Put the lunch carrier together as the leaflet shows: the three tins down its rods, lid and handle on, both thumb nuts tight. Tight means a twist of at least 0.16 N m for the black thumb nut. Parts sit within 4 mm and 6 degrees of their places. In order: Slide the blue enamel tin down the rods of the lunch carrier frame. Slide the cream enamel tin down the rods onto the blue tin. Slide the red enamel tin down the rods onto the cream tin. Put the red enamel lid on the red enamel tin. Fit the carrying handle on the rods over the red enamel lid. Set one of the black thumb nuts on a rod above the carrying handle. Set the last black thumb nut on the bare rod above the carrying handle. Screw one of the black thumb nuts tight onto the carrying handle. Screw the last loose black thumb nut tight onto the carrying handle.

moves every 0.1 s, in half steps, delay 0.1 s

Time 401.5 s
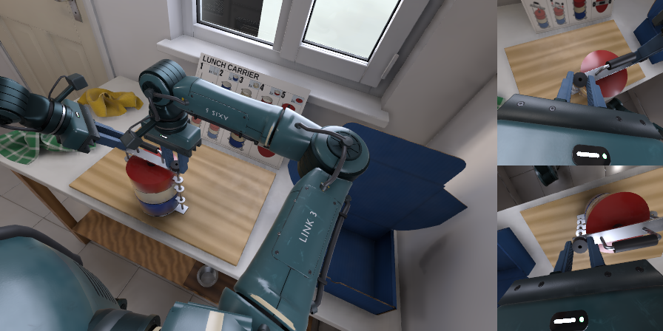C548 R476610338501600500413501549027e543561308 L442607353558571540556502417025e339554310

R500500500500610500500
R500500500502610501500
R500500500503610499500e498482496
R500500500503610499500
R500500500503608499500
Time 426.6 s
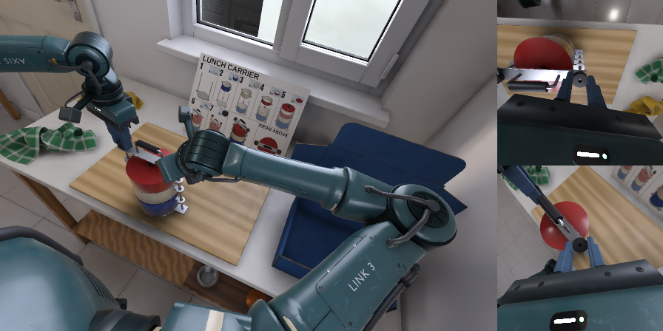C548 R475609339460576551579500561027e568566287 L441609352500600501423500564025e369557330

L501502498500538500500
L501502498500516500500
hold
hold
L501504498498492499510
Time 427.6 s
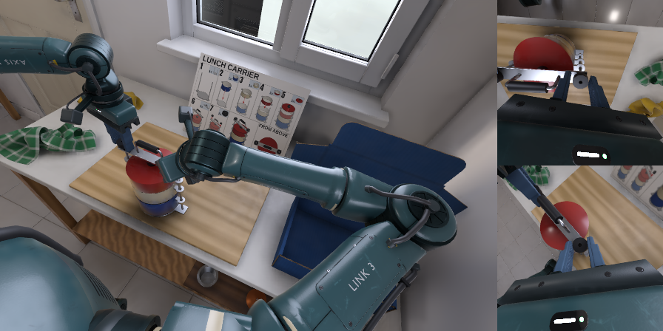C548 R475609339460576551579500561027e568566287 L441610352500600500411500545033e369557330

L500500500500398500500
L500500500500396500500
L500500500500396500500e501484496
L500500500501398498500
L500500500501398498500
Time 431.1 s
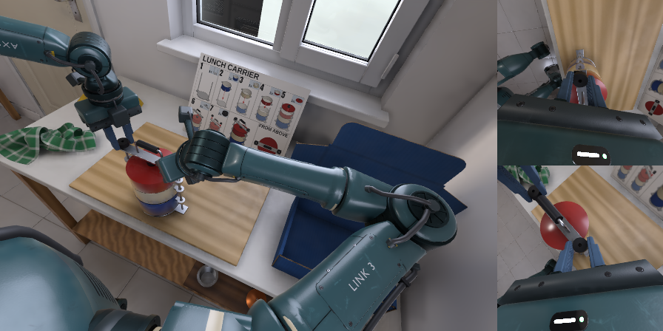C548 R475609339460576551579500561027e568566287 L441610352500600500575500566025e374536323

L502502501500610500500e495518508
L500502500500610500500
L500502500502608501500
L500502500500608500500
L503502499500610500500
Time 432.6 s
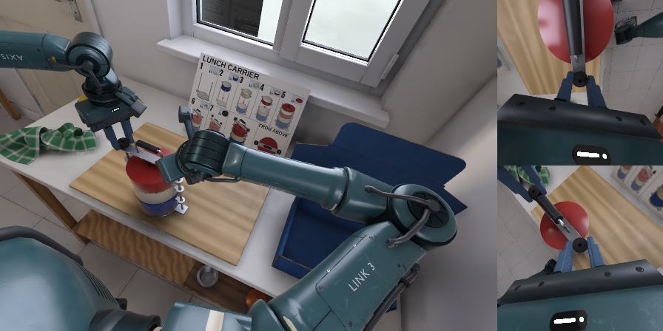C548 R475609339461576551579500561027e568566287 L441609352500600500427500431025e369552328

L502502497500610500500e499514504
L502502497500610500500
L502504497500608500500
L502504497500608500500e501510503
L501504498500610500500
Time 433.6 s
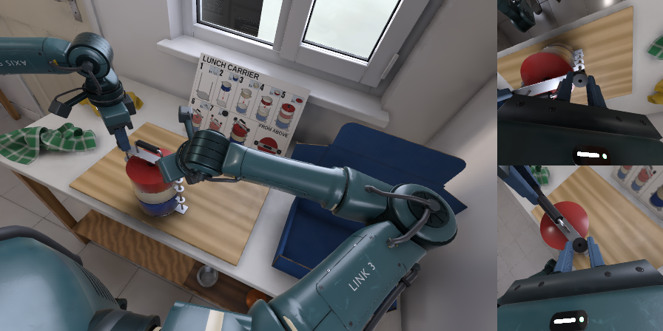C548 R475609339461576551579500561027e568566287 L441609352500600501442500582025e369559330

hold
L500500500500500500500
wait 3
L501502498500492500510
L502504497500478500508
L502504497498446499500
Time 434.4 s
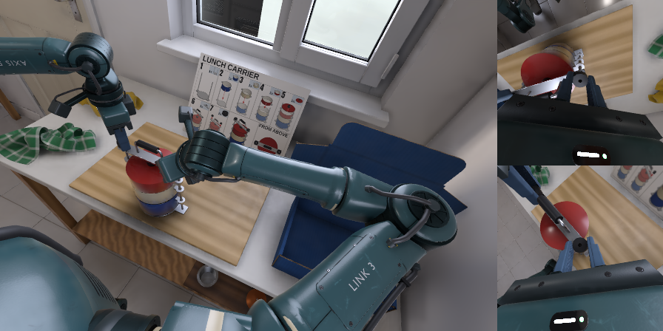C548 R475609339461576551579500561027e568566287 L441610352500600501441499581028e369559330

L500500500498414499500
L499500502500400500500
L500500500500398500500e502484497
L500500500500398500500
L500498500500398500500
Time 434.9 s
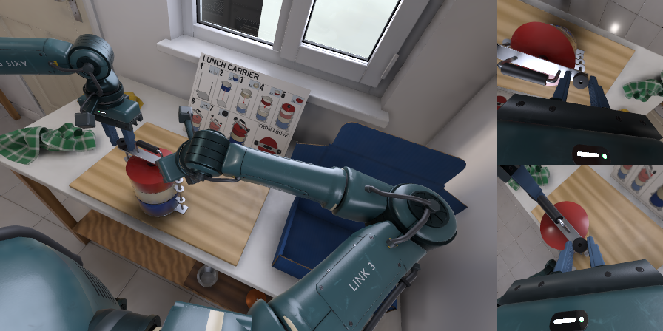C548 R475609339460576551579500561027e568566287 L441610352500600500402500518033e369557330

L500500500500398500500
L500500500500398500500
L500500500500398500500e501482496
L500500500500398500500
L500500500500398500500
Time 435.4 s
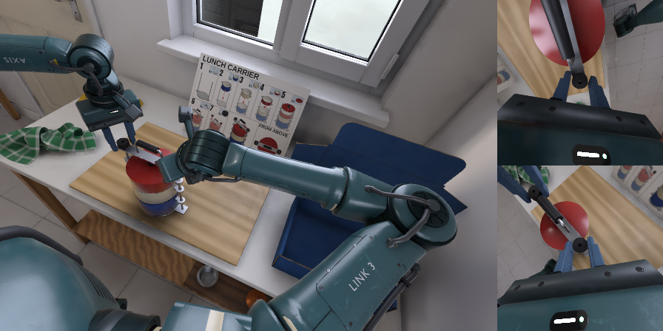C548 R475609339461576551579500561027e568566287 L441610352500600500429500429033e369554329

L500500500501398498500
L500500500501398498500e502482494
L500500500500398500500
L500500500500398500500
L500500500500398500500
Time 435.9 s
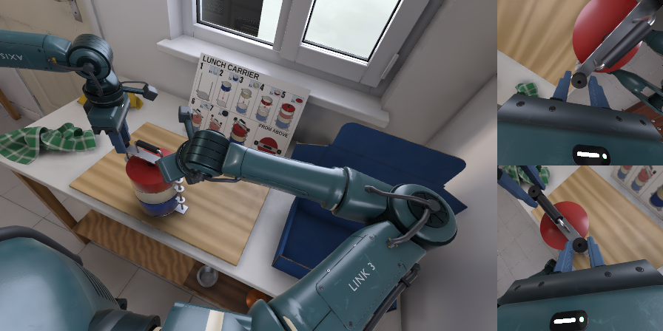C548 R475609339460576551579500561027e568566287 L441610352500600500519500402033e370550328

L500500500500398500500
L500498500500400500500e504478493
L500500500500398500500
L500500500500398500500
L500500500500398500500
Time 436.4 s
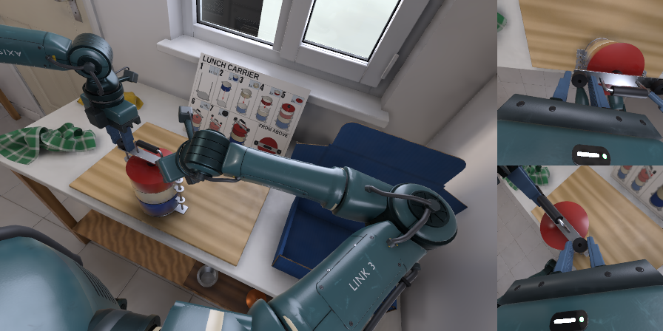C548 R475609339460576551579500561027e568566287 L441610352500600500592500460033e371545326

L499498502501398498500
L500500500500398500500e507476490
L500500500500406500500
L500500500500442500500
L500500500500480500500
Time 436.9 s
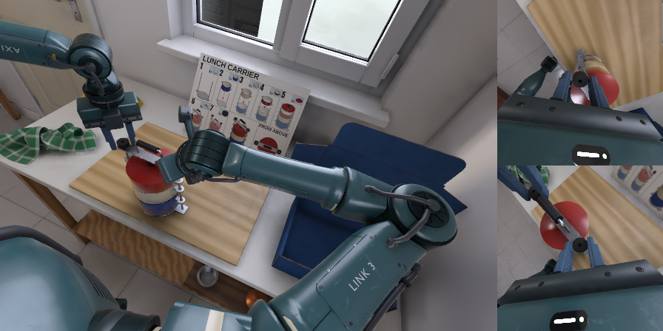C548 R475609339460576551579500561027e568566287 L441610352500600500586500551033e372540324

hold
hold
L499498502500508500488
L499498502500522500500
L500500500500556500500
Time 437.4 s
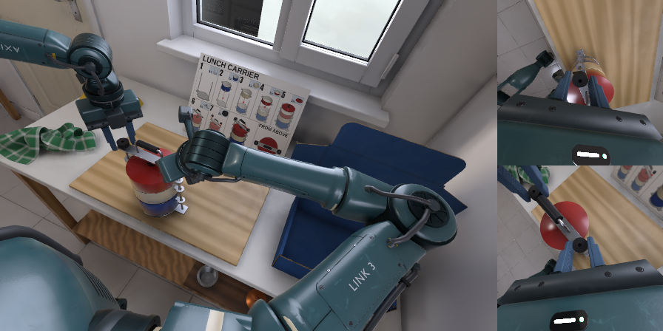C548 R475609339460576551579500561027e568566287 L441610352500600500583500556030e372539324

L500500500500592500500
L500500500500606500500
L500500500500608500494e494516506
L500500500500610500500
L500500500500610500500
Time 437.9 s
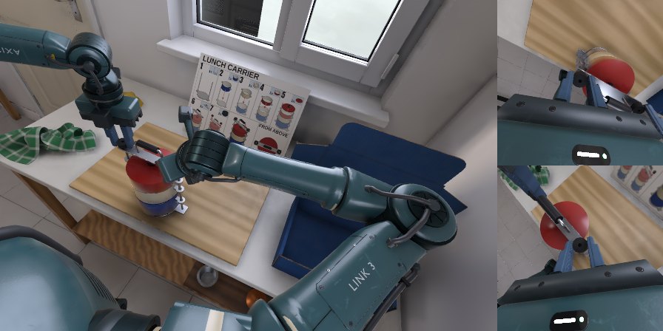C548 R475609339461576551579500561027e568566287 L441610352500600500598500480025e371544326

L501502498500610500500
L501502498500610500500
L501502498500610500500e499512504
L501502498500608500500
L501502498502608501500
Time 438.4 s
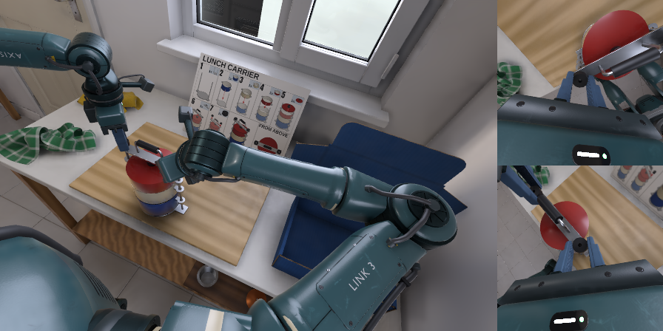C548 R475609339461576551579500561027e568566287 L441610352501600500532500405025e369549328

L501502498500606500500
L501502498500586500500
L501502498500564500500
L501502498500556500500
L501502498500554500500
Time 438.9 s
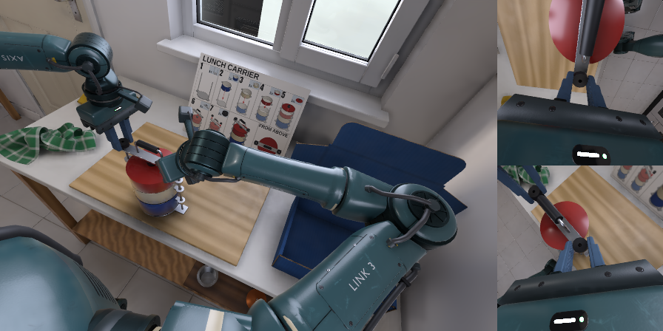C548 R475609339461576551579500561027e568566287 L441610352500600500450500414025e369553329

L501502498500552500500e500500500
L501502498500550500500
L500500500500490500500
hold
hold
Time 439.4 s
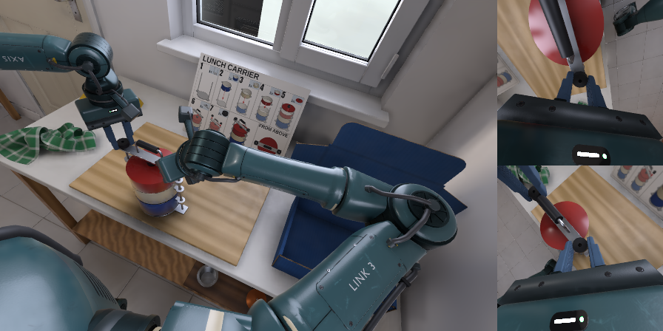C548 R475609339461576551579500561027e568566287 L441610352500600500425500433025e369554329

hold
hold
L500500500500516500500
L500500500500530500500
L500500500500524500500
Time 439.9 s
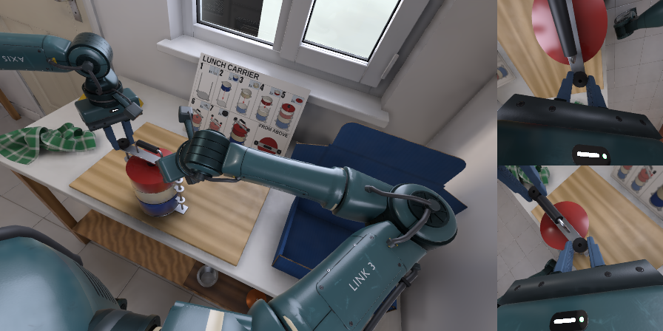C548 R475609339460576551579500561027e568566287 L441610352500600500424500435025e369554329

hold
hold
R500500500500500500513 L500500500500502500515
hold
hold
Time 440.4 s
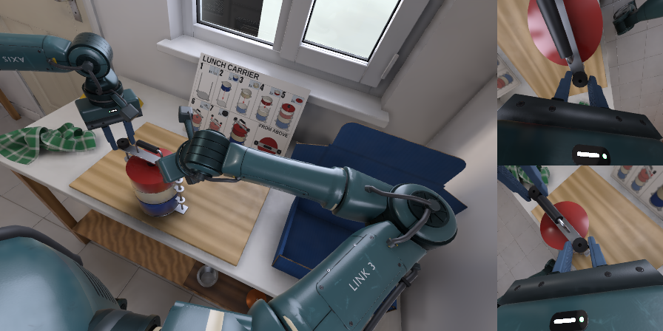C548 R475609339460576551579500561035e568566287 L441610352500600500420500441035e369555329

hold
R501498498 L500496500
R506482494 L497480501
R515466488 L491462503501500498500
R533456479 L478456507507500490500
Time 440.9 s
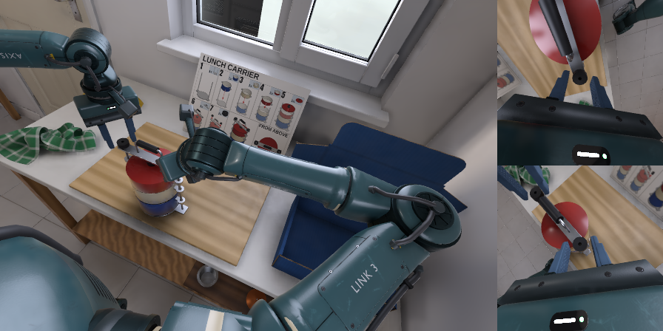C548 R476606338460576551579500561040e568565286 L440607352501600500419501441040e368554329

R552454467 L464462512513500480500
R569458459 L455470514519500474500
R579464456 L453476517521500471500
R578472457 L453480517520500470500
R570476462 L451482516520500470500
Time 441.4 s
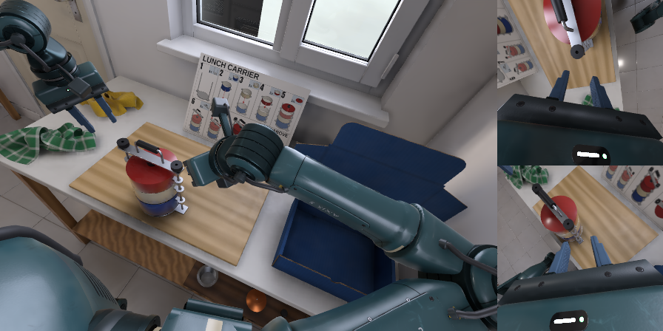C548 R493595328460576551579500561040e578564267 L429598356522596515422527443040e351555320

R552480472 L450480518521500471500
R535486482 L453478517520500473500
R517494492 L454480516517500473500
L460482514516500475500
L469486511515500481500
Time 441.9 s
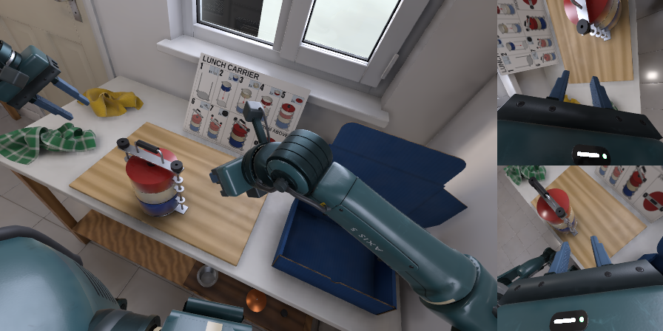C548 R503591322460576551579500561040e583568250 L416592361547582532434557451040e331564304

L478492507510500488500
L490496505
hold
L500500500
hold
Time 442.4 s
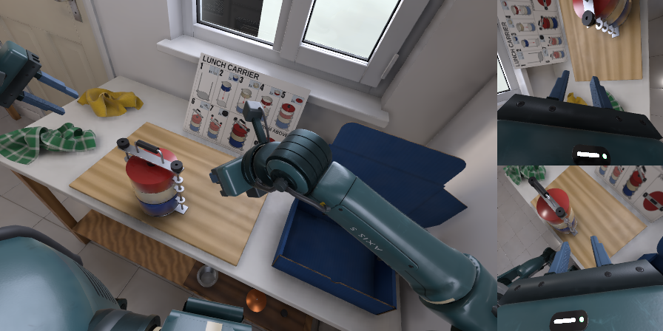C548 R503591322460576551579500561040e583568250 L412590362553576537439565455040e326567297

hold
hold
hold
hold
hold
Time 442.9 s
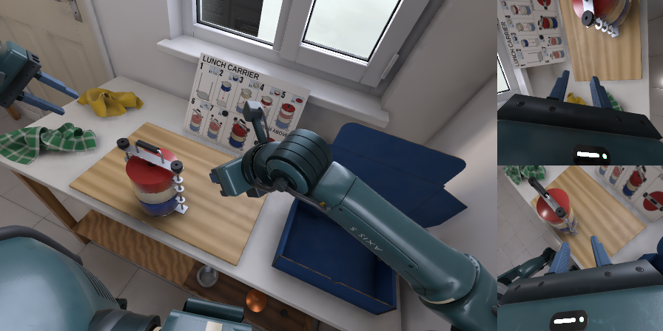C548 R503591322460576551579500561040e583568250 L412590362553576537439564455040e326567297

hold
hold
hold
hold
hold
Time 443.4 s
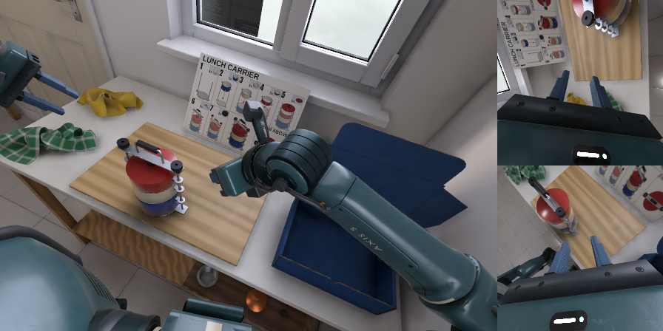C548 R503591322460576551579500561040e583568250 L412590362553576537438564455040e326567297

done
